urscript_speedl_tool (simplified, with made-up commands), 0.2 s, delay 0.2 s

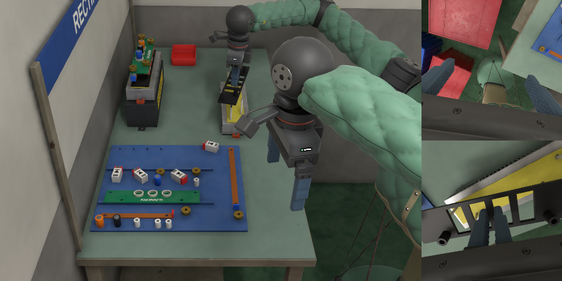R 92 735 1281, -3 100 -1, 24 2 97, 10. L 134 508 560, 0 100 0, -21 0 98, 110. Base. Camera 876, 1 61 79, 100 -2 0

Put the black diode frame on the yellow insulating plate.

right: speedl(in_tool([-0.005, 0.018, 0.028, -0.02, -0.02, -0.20]), a=5)
right: rq_move(255)
left: speedl(in_tool([0.002, -0.001, 0.001, 0.00, 0.00, 0.00]), a=5)
left: rq_move(0)
set_base([0.000, 0.000, 0.00])
